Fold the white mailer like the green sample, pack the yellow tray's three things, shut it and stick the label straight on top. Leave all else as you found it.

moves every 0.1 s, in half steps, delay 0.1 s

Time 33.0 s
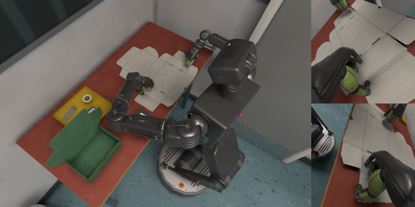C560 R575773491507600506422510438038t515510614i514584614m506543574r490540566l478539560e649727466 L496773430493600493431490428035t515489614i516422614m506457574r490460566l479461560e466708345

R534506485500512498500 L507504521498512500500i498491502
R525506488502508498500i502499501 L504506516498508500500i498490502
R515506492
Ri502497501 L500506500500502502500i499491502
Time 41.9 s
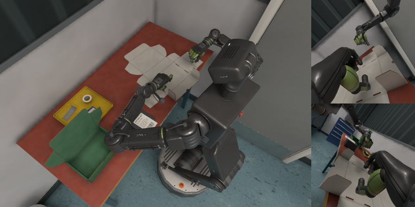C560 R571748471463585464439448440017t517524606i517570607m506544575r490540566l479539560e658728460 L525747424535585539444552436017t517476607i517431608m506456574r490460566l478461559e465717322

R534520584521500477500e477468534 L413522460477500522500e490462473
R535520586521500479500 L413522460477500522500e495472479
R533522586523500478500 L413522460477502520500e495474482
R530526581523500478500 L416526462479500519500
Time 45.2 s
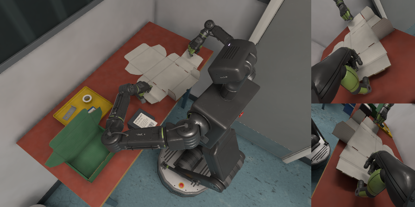C560 R577765503491599492429487431022t517520606i517570607m506544575r490540566l479539560e642726470 L495764417509599510434514426022t517480607i517431608m506456574r490460566l478461559e463710323

R476488473 L526486523
R478492475t501508499 L523490521t501492499
R485498482 L516496512
R495502491t501502502 L507502503t501498502
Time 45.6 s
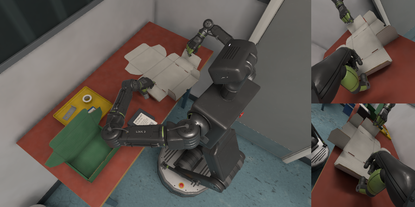C560 R573761499490599491429487431013t517529602i517570607m506544575r490540566l479539560e642726470 L499760421509599511434514426013t516471602i517431608m506456574r490460566l478461559e463708327

R509514505t500499503 L492514487t501500503
R523524519t500496504 L480526473t501503504
R526534525t500495505 L475534467t500504505
R526536525t501494506 L475536469t501505506
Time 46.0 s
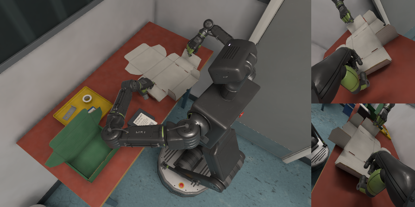C560 R575762501490599491429487431011t517531601i517570607m506544575r490540566l479539560e642726470 L497762420509599511434514426011t517469601i517431608m506456574r490460566l478461559e463709325

R526526525t500494506 L475526469t501506506
R526506525t500495505 L476504471
R516462516t500498501 L481464481t500503501
R497434505502502500500t500500499 L492436499500498500500t500500499e492466503
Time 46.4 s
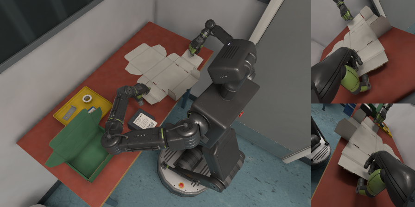C560 R581767507490599490429486431018t517524608i517570607m506544575r490540566l479539560e641726471 L491766414510599511434514426017t518475608i517431608m506456574r490460566l478461559e464711318

R454446503502508500500t500501498e470486518 L490448540500492500500t499500499
R417472510500514500500 L483474579500486500500
R397490515498516500500 L478492600500484500500
R397498515500516500500 L478498602500482500500t500500499
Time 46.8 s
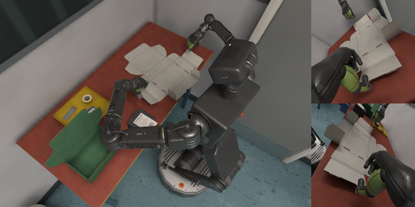C560 R570757510490599491424486436018t517524607i517570607m506544575r490540566l479539560e631724475 L488757424509599511440514422017t517476607i517431608m506456574r490460566l478461559e463707330

R411512511500514500500 L482512585500484500500
R428530508502512500500 L485530567502488500500
R456554504 L490556540
R478568503 L492572517500498502500e518538528
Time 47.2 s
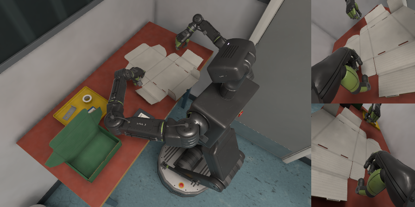C560 R551762513489599492419487444018t517524607i517570607m506544575r490540566l479539560e618726475 L484761443508599512448514416017t517476606i517431608m506456574r490460566l478461559e466711344

R492564501500500502500 L495566505500498502500e514532514
R496548501 L496548503e512526510
R500530498 L498532500e509518509
R499518496 L502520498
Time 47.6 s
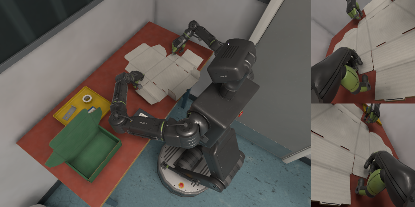C560 R550774514489599492418486444018t517524607i517570607m506544575r490540566l479539560e615729474 L483773444508599512448514416017t517476606i517431608m506456574r490460566l478461559e468716346

R499508496
L501504496t500500501
hold
hold
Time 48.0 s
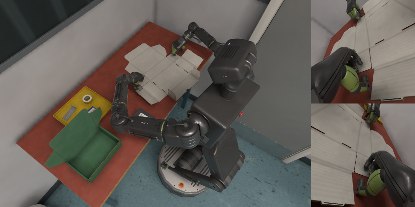C560 R550777514489599493418486444018t517524606i517570607m506544575r490540566l479539560e614729474 L483776444507599512448514416017t516476606i517431608m506456574r490460566l478461559e469717346

R497502492 L504504501
R494502489 L509504507
R492502489 L511504508
R492502487 L513502508t501500502
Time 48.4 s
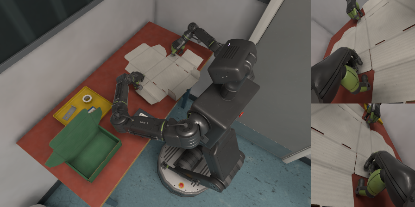C560 R549777513489599493418487444018t517524606i517570607m506544575r490540566l479539560e614729474 L484776446507599512448514416017t517476606i517431608m506456574r490460566l478461559e469717347

R490502485t500501501 L513502508
R489502483 L513502508
R490496485 L511498506
R490492487t501502500 L511494506
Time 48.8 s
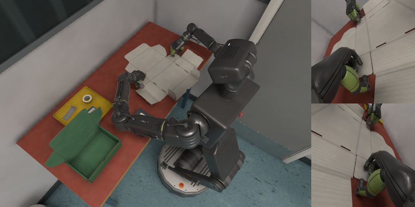C560 R547776512489599493418487444019t516523607i517570607m506544575r490540566l479539560e615730473 L485775448507599512448514416018t517477607i517431608m506456574r490460566l478461559e470717349

R490484487 L513486506
R492476487t502505498 L513476504t501496499
R490468485 L513470504t502495497
R489466483t503507497 L515466506t502493496
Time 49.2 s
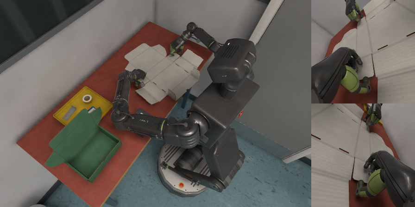C560 R546773511489599493418487444022t516520608i517570607m506544575r490540566l479539560e616730474 L486772449507599511448513416022t516481610i517431608m506456574r490460566l478461559e469715350

R487468482t503508496 L518468510t502492495
R485470480t503509496 L520468511t502491495
R480470477497500505500 L523468517503500495500t502490496
R478470473493500507500t503509497 L527468520509500495500t503490497e502492514
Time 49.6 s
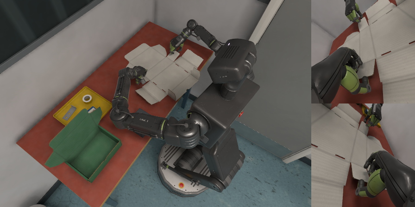C560 R545767509489599493418487444020t516522606i517570607m506544575r490540566l479539560e616729474 L487766450507599512448514416020t516479606i517431608m506456574r490460566l478461559e469712350

R475474469490500514500t503509498 L529472522515500492500t502491498
R475478469486500518500t503507500 L527478522518500487500t502492499
R478482471481500523500 L527482522524500482500
R478482471480500527500t502501503 L527482520530500482500t501499502
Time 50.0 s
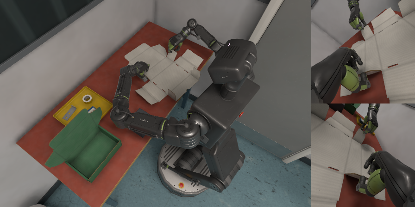C560 R539760504476596483421471446011t518531602i517570607m506544575r490540566l479539560e616731473 L493759456516595525450530419010t518469602i517431608m506456574r490460566l478461559e470715351

R477486469480500529500t501498503 L525486519532500481500t501501503
R477488467480500529500t501496503 L525488519530500482500t500503503
R477494467482500527500t500494503e496524484 L525494521526498484500t500505503
R478500471487500520500t500494503 L526500523520498487500t499506503
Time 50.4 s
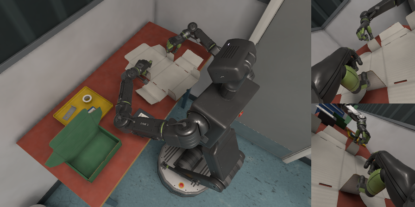C560 R533757497457585471430448452013t519529605i517570607m506544575r490540566l479539560e616737469 L499756462528585544455552427012t518470605i517431608m506456574r490460566l478461559e474726349

R480512475492500511500t499494503 L521512521513500492500t499506503
R479520481t499496502 L517522518t499504502
R481526483t499498501 L514526516t499503501
R483526482t499499500 L514526514e515510520
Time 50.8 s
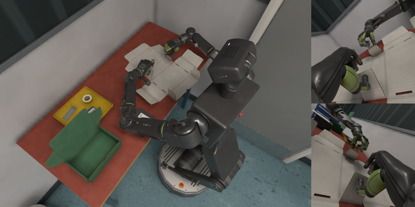C560 R529761494453582467432443454018t518523608i517570607m506544575r490540566l479539560e614739468 L503760466531582549457558430017t517476607i517431608m506456574r490460566l478461559e478731352

R485526482t499499500 L514526512
R485526482 L514528510
R488528484t499500499 L514530510
R490528485 L511528508t500500499
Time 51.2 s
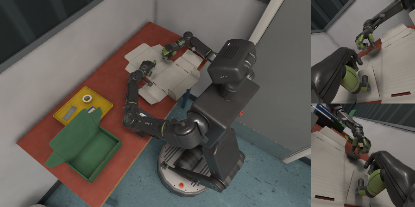C560 R526767491453582467432443454019t517523607i517570607m506544575r490540566l479539560e612742466 L505766469531582549457558430018t517477607i517431608m506456574r490460566l478461559e481734355

R495518491t499501499 L509518505t500499499
R499500494 L504500499
R504468499t500501500 L499470494
R508434503500500500500 L497434490500500500500t501499500
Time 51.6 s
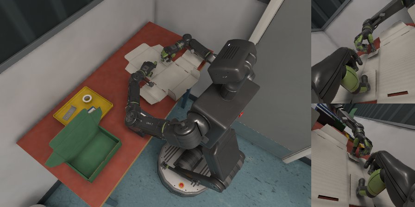C560 R525769489453582468432443454018t516524606i517570607m506544575r490540566l479539560e611743464 L507768470530582548457557430018t516476606i517431608m506456574r490460566l478461559e483735357

R517414506506498497500 L493414481499502506500e455440484
R525420504513496494500 L492418471494504513500
R531438508523492489500t501500500 L491436465489508520500
R536460509528490484500 L491460463484510527500
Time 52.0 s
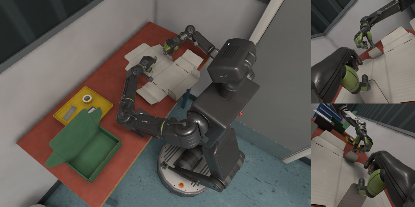C560 R529753491457586472431449449018t516524606i517570607m506544575r490540566l479539560e615739468 L505752466526585545452552429017t517476606i517431608m506456574r490460566l478461559e475724354

R536470511530490484500 L490472461480510529500
R536476513532490483500 L488474461480510531500
R536476511532490483500 L490476461480512531500
R534478509530490484500 L491478463482510529500
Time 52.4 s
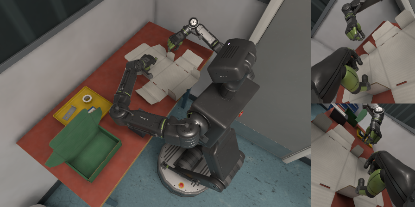C560 R539748496471595493431474433018t517524606i517570607m506544575r490540566l479539560e621730473 L501747457506595529436526428017t517476606i517431608m506456574r490460566l478461559e468705353

R521484505519494489500 L494484475488506518500
hold
hold
hold
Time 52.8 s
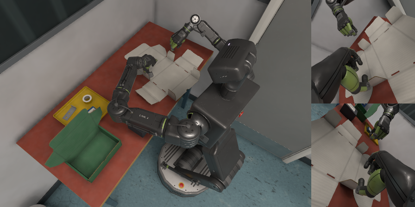C560 R542746497476597500432483429018t517524606i517570607m506544575r490540566l479539560e622728474 L500745454499597524433517428017t517476606i517431608m506456574r490460566l478461559e467701353

hold
hold
R501498494
L504498497
R501496496
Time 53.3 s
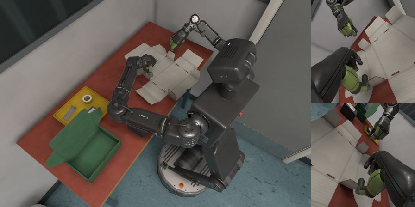C560 R542746497476597500432483429018t517524606i517570607m506544575r490540566l479539560e622728474 L500745454499597524433517428017t517476606i517431608m506456574r490460566l478461559e467701353

hold
hold
hold
R478474471 L499472496
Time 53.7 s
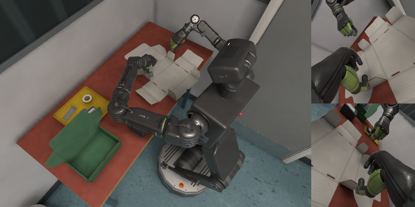C560 R542746497476597500432483429018t517524606i517570607m506544575r490540566l479539560e622728474 L500745454499597524433517428017t517476606i517431608m506456574r490460566l478461559e467701353

R454450446 L499448496e499472504
R444438435 L499436496e499464504
R449442441 L499444496e501472506
R470464462 L501464496e501482504
